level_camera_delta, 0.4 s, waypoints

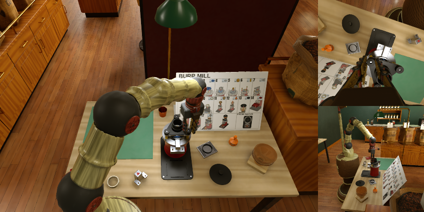R 136 846 603, 0 100 -1, -94 0 -33, 26. Base. Camera 1084, -1 75 67, 100 1 0

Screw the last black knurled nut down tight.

R501499502501581499510 B500499500
